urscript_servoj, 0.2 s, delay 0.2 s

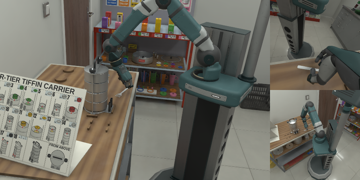R joints 64 38 104 62 -137, 205 -381 951, -33 -25 -91, 15 94 -32, 14, tips 17 26 106, 17 67 108, 7 44 74. Torso joints 701. Base. Camera 1325 459 1620, -74 -51 -45, -59 80 6
servoj([1.1227, 0.6632, 1.8137, 1.0767, -2.3944])
rq_move(217)
set_thumb([0.017, 0.026, 0.106])
set_index([0.017, 0.067, 0.108])
set_middle([0.007, 0.044, 0.074])
set_torso([0.701])
set_base([0.000, 0.000, 0.0000])

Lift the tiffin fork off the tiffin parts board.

servoj([1.1225, 0.8297, 1.6057, 1.3856, -2.8989])
rq_move(216)
set_thumb([0.017, 0.026, 0.107])
set_base([0.000, 0.000, 0.0002])
